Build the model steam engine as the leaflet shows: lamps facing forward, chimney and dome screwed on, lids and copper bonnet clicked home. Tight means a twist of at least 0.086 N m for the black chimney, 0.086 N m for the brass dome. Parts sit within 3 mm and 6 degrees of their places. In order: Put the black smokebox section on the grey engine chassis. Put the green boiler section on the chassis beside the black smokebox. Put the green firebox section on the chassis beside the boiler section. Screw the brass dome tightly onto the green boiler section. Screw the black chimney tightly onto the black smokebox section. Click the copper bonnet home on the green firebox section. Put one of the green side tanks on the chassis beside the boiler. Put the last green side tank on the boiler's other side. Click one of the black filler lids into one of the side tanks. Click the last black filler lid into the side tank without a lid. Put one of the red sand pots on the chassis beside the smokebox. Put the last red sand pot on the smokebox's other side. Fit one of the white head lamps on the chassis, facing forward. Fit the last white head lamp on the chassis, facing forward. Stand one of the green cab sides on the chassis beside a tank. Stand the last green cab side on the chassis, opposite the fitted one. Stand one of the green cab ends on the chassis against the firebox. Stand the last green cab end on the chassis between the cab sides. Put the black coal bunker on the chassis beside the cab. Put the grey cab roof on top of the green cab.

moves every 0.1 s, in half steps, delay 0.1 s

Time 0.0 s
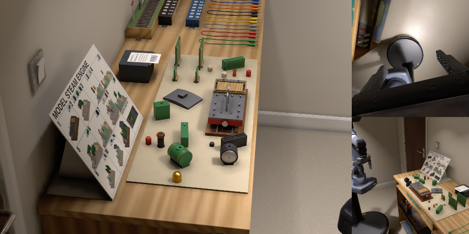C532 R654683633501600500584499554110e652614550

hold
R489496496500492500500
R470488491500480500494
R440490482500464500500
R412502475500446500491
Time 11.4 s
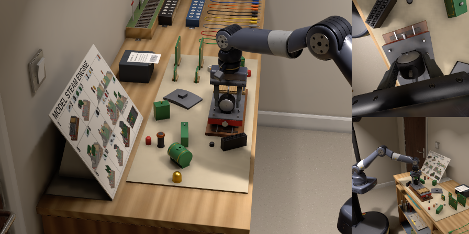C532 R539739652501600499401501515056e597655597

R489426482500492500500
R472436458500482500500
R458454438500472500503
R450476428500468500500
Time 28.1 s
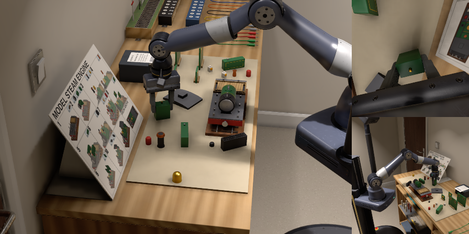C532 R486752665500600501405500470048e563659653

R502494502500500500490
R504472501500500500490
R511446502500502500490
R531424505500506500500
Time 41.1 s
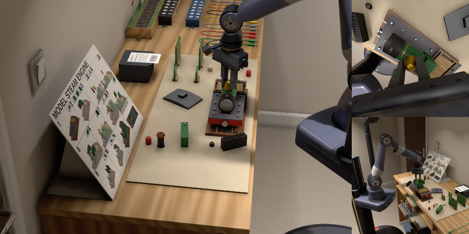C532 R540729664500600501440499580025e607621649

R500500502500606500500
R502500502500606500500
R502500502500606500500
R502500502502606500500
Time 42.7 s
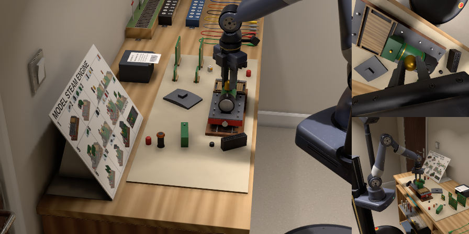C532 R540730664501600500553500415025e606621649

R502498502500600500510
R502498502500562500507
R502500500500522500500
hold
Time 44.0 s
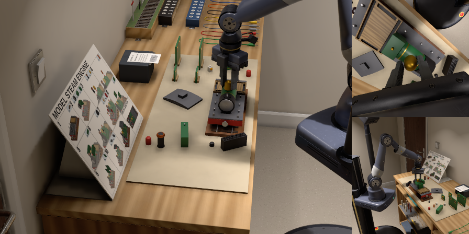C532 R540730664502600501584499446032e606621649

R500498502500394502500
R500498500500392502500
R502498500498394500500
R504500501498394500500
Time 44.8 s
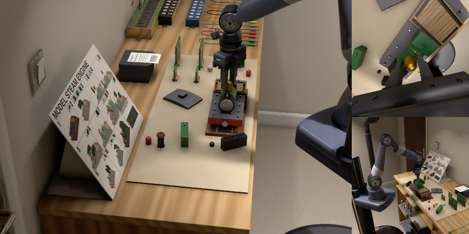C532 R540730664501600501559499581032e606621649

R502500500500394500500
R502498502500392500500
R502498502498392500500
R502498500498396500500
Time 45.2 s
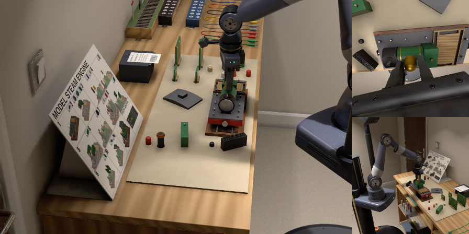C532 R540730664500600501482499598032e606621649

R502500500500396500500
R502500500500396500500
R502498502500392500500
R502498502500392500500
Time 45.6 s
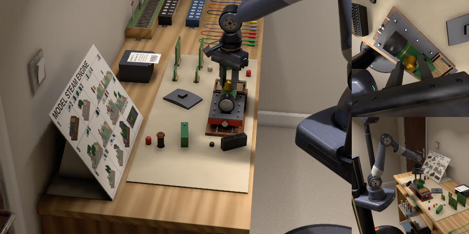C532 R540730664501600501418500557032e606621649

R502498500500396502500
R502500500500394500500
R504498501500402500500
R502498502500436500500
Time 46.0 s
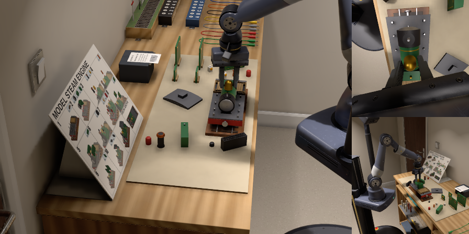C532 R540730664501600501402501480032e606621649

hold
R502500500
R502500500498500500468
hold
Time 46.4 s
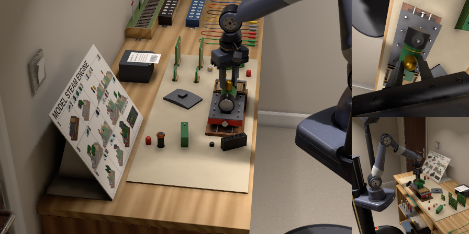C532 R540730664501600501411501454032e606621649

hold
hold
hold
hold
R502498500500544500500
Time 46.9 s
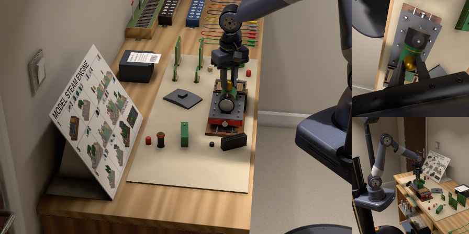C532 R540730664501600500411501454025e606621649

R502498500502590500500
R502498500502606500500
R502498500500606500500
R502498500500604500500
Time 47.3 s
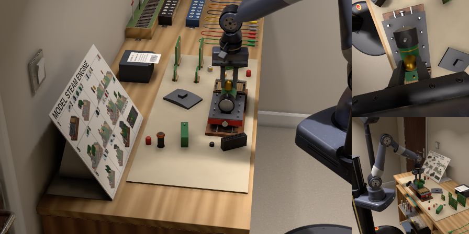C532 R540730664501600501401501515025e606621649

R502498500500606500500
R502498500500606500500
R500498500500604500500
R500498500500606500500
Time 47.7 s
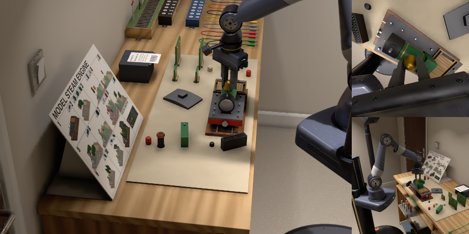C532 R540730664501600501442500581025e606621649

R500498500500606500500
R500498502500606500500
R500498502500604500500
R500498502500604500500
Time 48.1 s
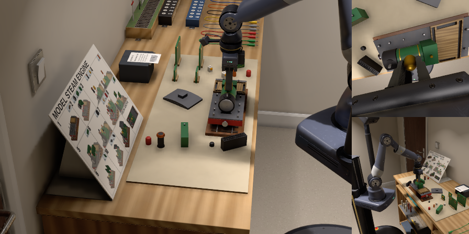C532 R540730664501600500518499598025e606621649

R500498502502604500500
R500498502502606500500
R500500502500608500500
R500500502500606500500
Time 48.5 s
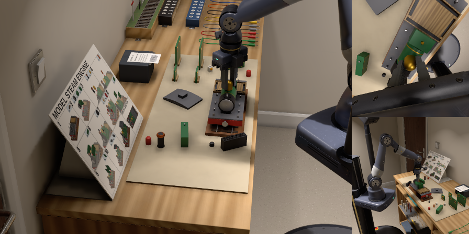C532 R540730664501600500583499556025e606621649

R500500502502606500500
R502500502502608500500
R502500502502608500500
R502500502500604500500
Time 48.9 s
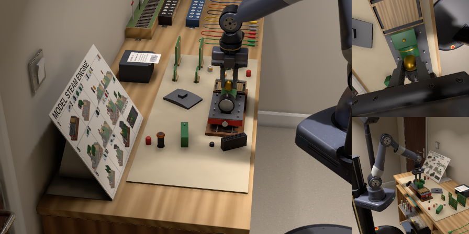C532 R540730664501600500595500470025e606621649

R502500502500608500500
R502500502502608500500
R502500502502604500500
R502500502500606500500
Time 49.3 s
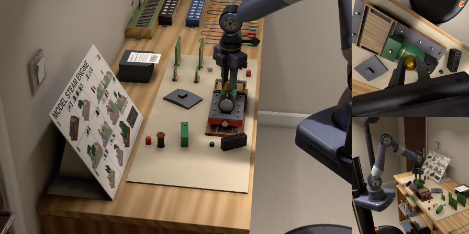C532 R540730664501600501552500415025e606621649

R502500502500598500510
R502500502500562500507
hold
hold
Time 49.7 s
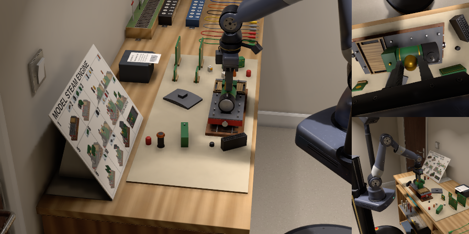C532 R540730664500600500498500400032e606621649

R502498500
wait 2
R502498500500456500500
R502498500500412500500
R502500502500398500500
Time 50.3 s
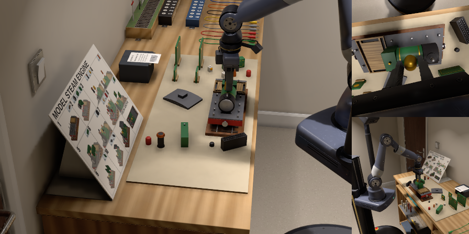C532 R540730664501600501520500402032e606621649

R502500502500394500500
R502498502500394500500
R502498500498394500500
R502498500498396500500
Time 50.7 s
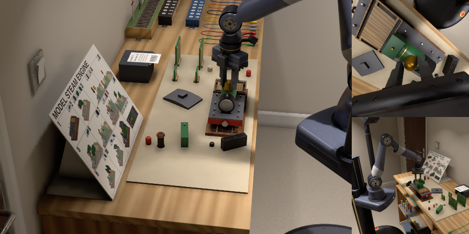C532 R540730664501600501585500447032e606621649

R502500502500394500500
R502500502500394500500
R502500500500394500500
R502498500498394500500
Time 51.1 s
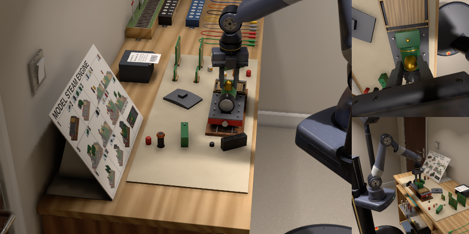C532 R540730664501600501597499523032e606621649

R502498500498392500500
R502498502500392500500
R502498502500396500500
R502498500500394500500
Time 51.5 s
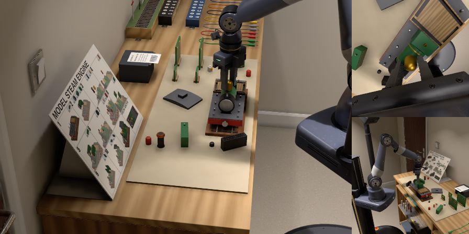C532 R540730664501600501559499580032e606621649

R502500500498394500500
R502500500498392500500
R502498502500394502500
R502498502500394502500
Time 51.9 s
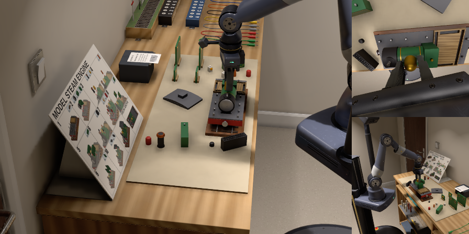C532 R540730664501600500483500598032e606621649

R502498502500392500500
R502500502500396500500
R502500500500394500500
R502498500500392500500
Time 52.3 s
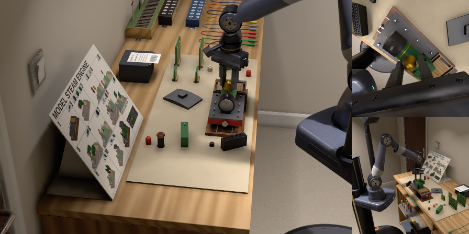C532 R540730664501600501412500548032e606621649

R502498500500394500500
R502498502500394500500
R502500502498400500500
R502500500498440500500
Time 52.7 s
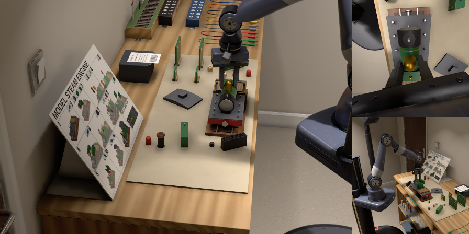C532 R540730664501600501402501479032e606621649

R502498500500478502500
hold
R504498501500500500468
hold
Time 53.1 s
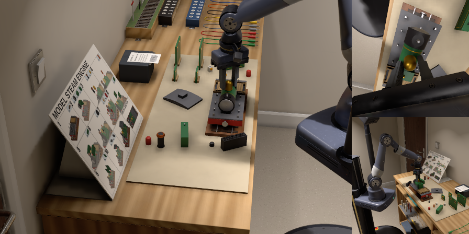C532 R540730664500600501412501453032e606621649

R502500500
hold
hold
hold
R502500500500546500500
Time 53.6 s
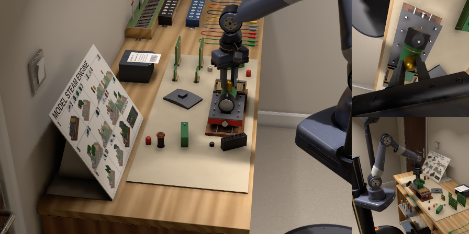C532 R540730664501600501412501453025e606621649

R502500500500590500500
R502500500500604500500
R502500500500606500500
R502500500500604500500
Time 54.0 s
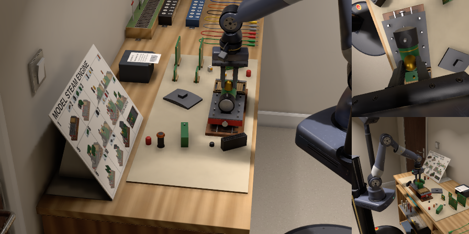C532 R540730664500600501401500514025e606621649

R502500500500606500500
R502500500500608500500
R502500500500608500500
R500500500500606500500
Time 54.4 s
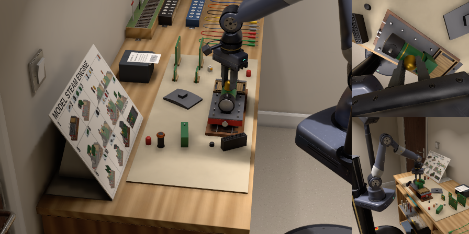C532 R540730664500600501450500587025e606621649

R500500500500606500500
R500500502500606500500
R500500502500608500500
R500500502500606500500
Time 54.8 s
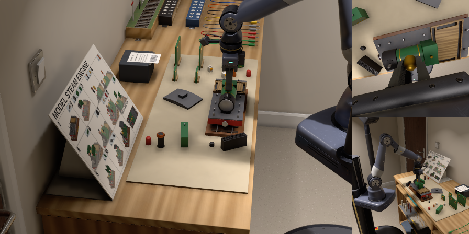C532 R540730664500600501517499598025e606621649

R500500502500606500500
R500500502500606500500
R500500502500606500500
R502500502500606500500
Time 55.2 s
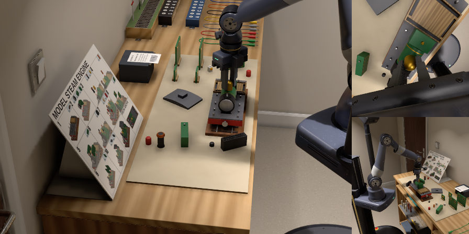C532 R540730664501600500588499547025e606621649

R502500502500606500500
R502500502502608500500
R502500502502606500500
R502500502500606500500
